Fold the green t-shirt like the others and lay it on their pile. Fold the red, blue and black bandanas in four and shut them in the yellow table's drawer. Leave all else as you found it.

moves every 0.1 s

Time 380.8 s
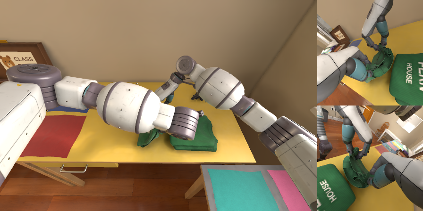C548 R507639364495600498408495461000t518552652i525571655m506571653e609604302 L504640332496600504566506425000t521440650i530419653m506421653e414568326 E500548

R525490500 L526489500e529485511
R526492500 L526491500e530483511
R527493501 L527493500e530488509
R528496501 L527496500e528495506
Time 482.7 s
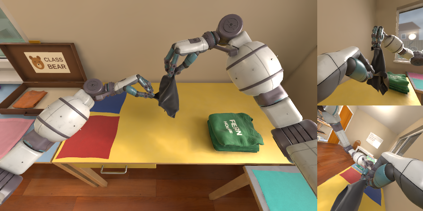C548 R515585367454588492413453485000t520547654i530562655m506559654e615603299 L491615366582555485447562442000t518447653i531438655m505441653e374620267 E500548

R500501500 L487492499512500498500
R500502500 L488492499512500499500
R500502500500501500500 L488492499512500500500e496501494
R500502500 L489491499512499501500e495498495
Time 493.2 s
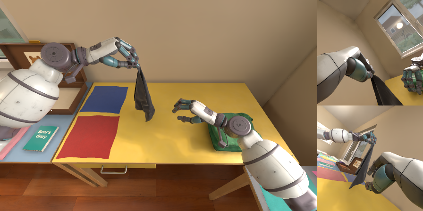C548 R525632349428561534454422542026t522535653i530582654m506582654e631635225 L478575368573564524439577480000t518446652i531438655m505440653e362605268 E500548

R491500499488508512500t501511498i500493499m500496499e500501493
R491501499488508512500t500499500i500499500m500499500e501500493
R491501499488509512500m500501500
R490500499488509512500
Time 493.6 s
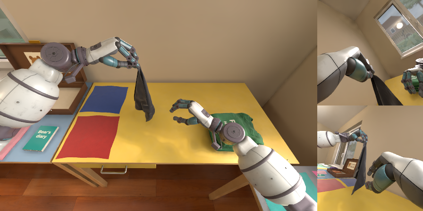C548 R521632349423554533473425560024t522536653i530580654m506581654e631635223 L478575368573564524439577480000t518446652i531438655m505440653e362605268 E500548

R490500499488509512500
R490501499489508512500i500501500
R489500499489508512500
R489500498488508512500e541453538
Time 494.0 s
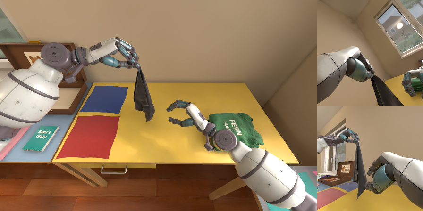C548 R517631348418546533492433574026t521535653i530581654m506582654e637629226 L478575368573564524439577480000t518446652i531438655m505440653e362605268 E500548

R492500499488508512500e537452540
R493503499488508512500e517473527
R491501498488508512500e503492515
R490501498488508511500e498501509
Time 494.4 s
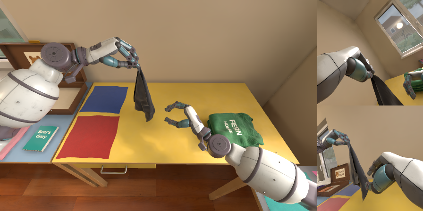C548 R513632348415538536512447584026t521535653i530581654m506582654e646617238 L478575368573564524439577480000t518446652i531438655m505440653e362605268 E500548

R490501498488508511500e496503509
R490501499488508511500e494503509
R490501499488509511500e492507507
R490500499488509512500e489511504
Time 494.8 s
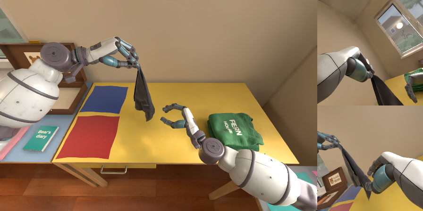C548 R509632347414531540529465589026t521534653i530581654m506582654e644619241 L478575368573564524439577480000t518446652i531438655m505440653e362605268 E500548

R489502497488508512500e488514502
R490501498488508512500e486514501
R490501498488508511500e485516501
R490500498488508511500
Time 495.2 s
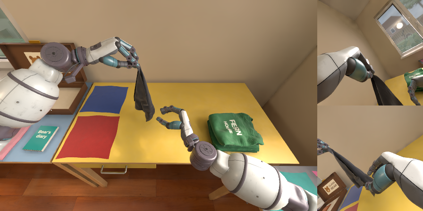C548 R505632347414524545543487589026t521534653i530581654m506582654e639624241 L478575368573564524439577480000t518446652i531438655m505440653e362605268 E500548

R491501498489507510500
R493499499492506508500
R496500500496504504500
R498500500
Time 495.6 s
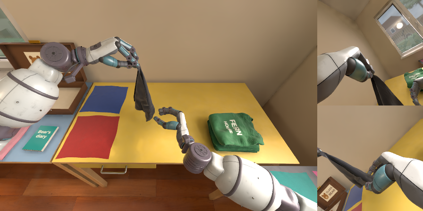C548 R503632346415520549550500586026t521534653i530581654m506582654e634629241 L478575368573564524439577480000t518446652i531438655m505440653e362605268 E500548

R500500500500500500500
hold
hold
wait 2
R494502504
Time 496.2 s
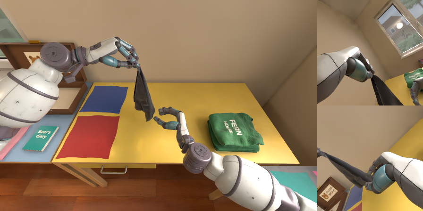C548 R503632346415520549550500587026t521534653i530581654m506582654e633629241 L478575368573564524439577480000t518446652i531438655m505440653e362605268 E500548

R489503508
R486504510
R486504510
R486505509
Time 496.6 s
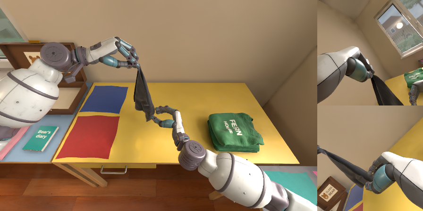C548 R498633350415520549550500587026t521534653i530581654m506582654e629633245 L478575368573564524439577480000t518446652i531438655m505440653e362605268 E500548

R486504509
R486504509
R486503509
R486504509
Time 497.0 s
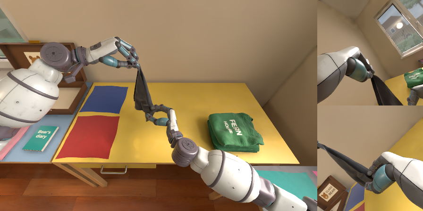C548 R492635353415520549550500587026t521534653i530581654m506582654e623636248 L478575368573564524439577480000t518446652i531438655m505440653e362605268 E500548

R487504509
R489502507
R493501504
hold
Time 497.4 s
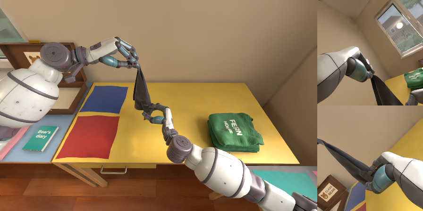C548 R488636356415520549550499587026t521534653i530581654m506582654e618638251 L478575368573564524439577480000t518446652i531438655m505440653e362605268 E500548

R499501500
hold
hold
hold
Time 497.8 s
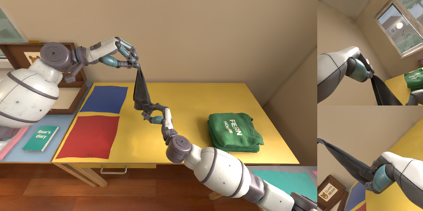C548 R488636356415520549550500587026t521534653i530581654m506582654e618638251 L478575368573564524439577480000t518446652i531438655m505440653e362605268 E500548

hold
hold
hold
hold
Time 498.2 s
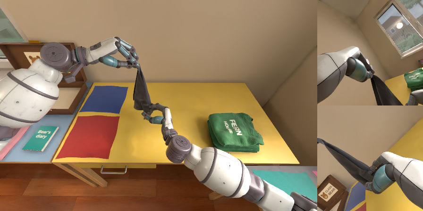C548 R488636356415520549550500587026t521534653i530581654m506582654e618638251 L478575368573564524439577480000t518446652i531438655m505440653e362605268 E500548

hold
hold
hold
hold
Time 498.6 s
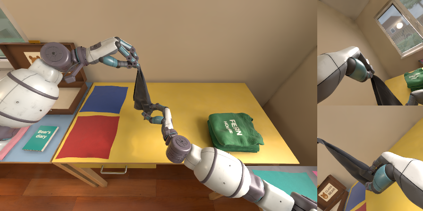C548 R488636356415520549550500587026t521534653i530581654m506582654e618638251 L478575368573564524439577480000t518446652i531438655m505440653e362605268 E500548

hold
R500500501t500502500i500499500m500498500
R501500502t500504500i500496500m500495500
Rt500504500
R502500502t500504500i500496500m500495500
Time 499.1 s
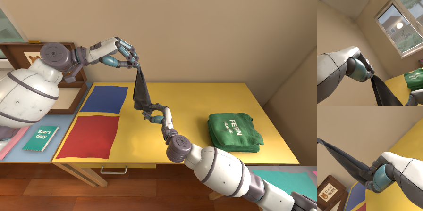C548 R488636357415520549550500587020t522538653i530578654m506578654e618638252 L478575368573564524439577480000t518446652i531438655m505440653e362605268 E500548

R501500502t500504500i500496500m500495500
R501500502i500496500m500495500
R501500502t500504500i500495500m500495500
R501500502t500504500i500495500m500495500
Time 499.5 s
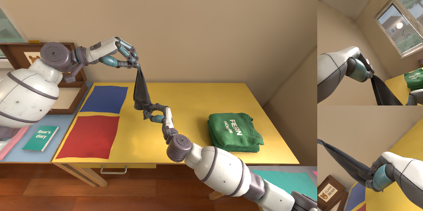C548 R488636358415520549550500587010t522542653i530573655m506572654e618637252 L478575368573564524439577480000t518446652i531438655m505440653e362605268 E500548

R501500502i500495500m500495500
R501500502t499504500i500495500m500495500
Rt499504500i500495500m500495500
Rt500504500i500495500m500495500
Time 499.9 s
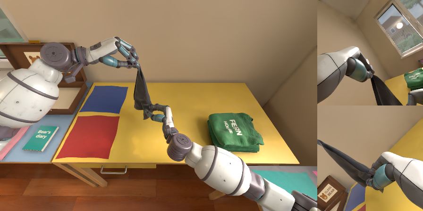C548 R489636359415520549550500587000t521547653i530567655m506565655e618637252 L478575368573564524439577480000t518446652i531438655m505440653e362605268 E500548

Rt500504500i500494500m500495500
Rt500505500i500494499
Rt500506500
Rt501509497i499493497m500496498
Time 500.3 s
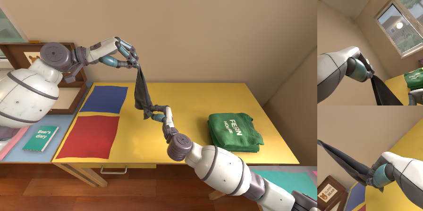C548 R489636359415520549550500587000t521547654i530565656m506562655e618637252 L478575368573564524439577480000t518446652i531438655m505440653e362605268 E500548

Rt502522492i499484494m501492496
Rt504533485i498476489m501489493
Rt505536484i498474488m501489494
hold
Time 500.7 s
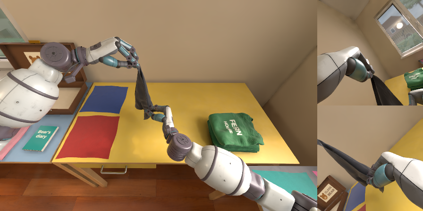C548 R489636359415520549550500587000t521551653i531562655m504559653e618637252 L478575368573564524439577480000t518446652i531438655m505440653e362605268 E500548

hold
hold
hold
hold
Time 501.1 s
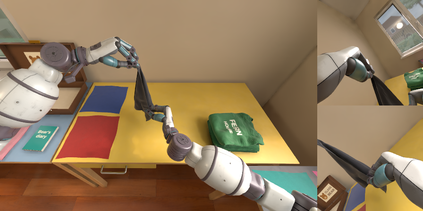C548 R489636358415520549550500587000t520552653i531563655m504558653e619637252 L478575368573564524439577480000t518446652i531438655m505440653e362605268 E500548

hold
R506496506502499495500 L498501505500499501500
R511492512504499490500 L495502510499497501500
R514489516505498487500 L494503513499496501500
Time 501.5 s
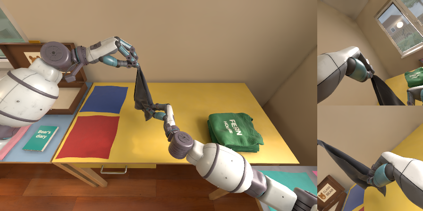C548 R491634361416524549549494587000t520552653i531564655m504558653e621635255 L477575370572565525439576479000t518446652i531438655m505440653e362605269 E500548

R515490515505498486500 L493504513499495501500
R515489515505497486500 L493504513500495501500
R515489514505498487500 L493503512500496501500
R515488515506498487500 L493504512500496500500e498496500
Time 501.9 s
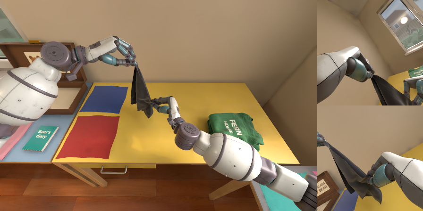C548 R497631367420536549544479587000t520553653i531564655m504558653e628625263 L474577375570566529439575475000t518446652i531438655m505440653e362604269 E500548

R516489515506498487500 L492504513500495500500
R516489516505497487500 L490505513500495501500
R517489515505498487500 L490505512500496501500
R517487515505498487500 L491505512499496501500
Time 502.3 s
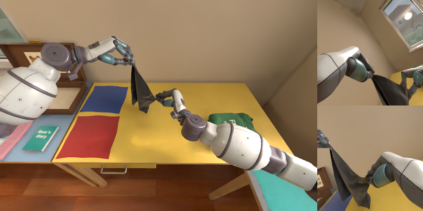C548 R504627373426546550536465586000t520553653i531564655m504558653e634616268 L470579380567566533441575471000t518446652i531438655m505440653e361603269 E500548

R516488514505498487500 L492506512499495501500
R515485516506497487500 L492507512500495501500
R515485515506497486500 L492508511500496501500
R515483516505498486500 L492510512500496501500
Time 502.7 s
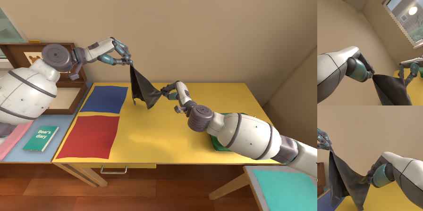C548 R510622379434555551526452584000t520553653i531564655m504558653e639606273 L467582385565567536442574467000t518446652i531438655m505440653e361602269 E500548

R514483516505498487500 L493510512500496501500
R512483516505498487500 L494511511499495501500
R511483515506498487500 L496511511499495501500
R509482515505498487500e509463517 L497510511500495501500
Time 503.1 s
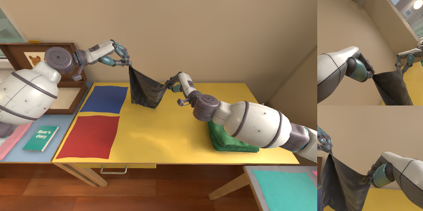C548 R516615386443562554514442580000t519553653i531564655m504558654e642596277 L464586390561568539443573462000t518446652i531438655m505440653e361602269 E500548

R509483515505498487500e510451522 L497511511500496501500
R510481516505498487500e509442524 L497511512500496501500
R508484515505497487500e506443522 L498513512499496501500
R507482516505497487500e502444521 L500510512500495500500
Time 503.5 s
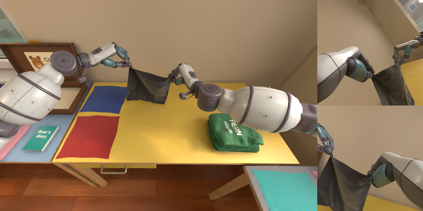C548 R520609392453567558501435576000t519553653i531564655m504558654e645575286 L463591395558569542444572459000t518446652i531438655m505440653e362603269 E500548

R506483516505498486500e499446520 L501509511500495501500
R505484515505498486500e497449518 L501510511500496501500
R505485515505498487500e495451516 L501509512500496501500
R505486515505498487500e492455515 L502509512500496500500
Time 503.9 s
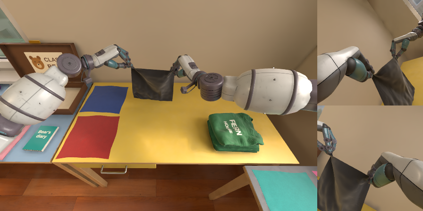C548 R523603399464570562486430570000t519553652i531564655m504558654e644555294 L463595400555570545446571456000t518446652i531438655m505440653e363604271 E500548

R503486515505498487500e491457514 L504507511500496501500
R502489511503499489500e491467511 L503507509499496501500
R502492507502499493500e493477507 L502503506
R501496503e498488502 L501501503
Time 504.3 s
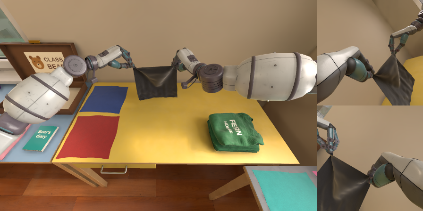C548 R524598404473570566474429566000t519554652i531564655m504558654e641542298 L464597404553571547448571453000t518446652i531438655m505440653e364603273 E500548

Re499496501
R500500500500500499500
hold
hold
